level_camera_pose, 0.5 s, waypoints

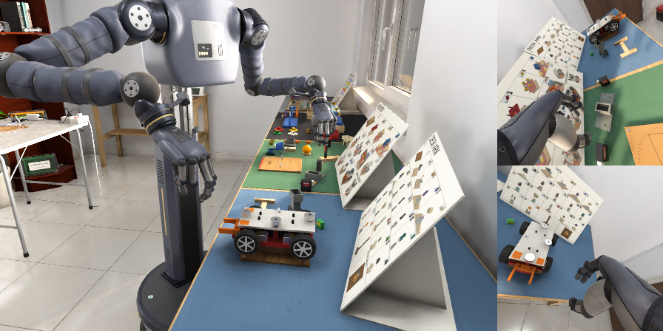R -112 274 624, 0 100 0, 86 0 -51, 36, tips 15 21 124, 24 72 125, 6 72 125, -10 40 66, -21 40 59. L 264 331 1229, 0 100 0, -19 0 98, 38, tips 15 -20 125, 24 -74 125, 7 -73 125, -10 -40 66, -21 -39 60. Base. Camera 1216, 0 33 94, 100 0 0
R472569406500600500586500449036t500500500i500500500m500500500r500500500l500500500 L566583557500600500481500598038t500500500i500500500m500500500r500500500l500500500 B500500500

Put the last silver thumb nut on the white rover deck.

Rt501500500i500501500l500500499 L558587605500600500464500593038t500501500
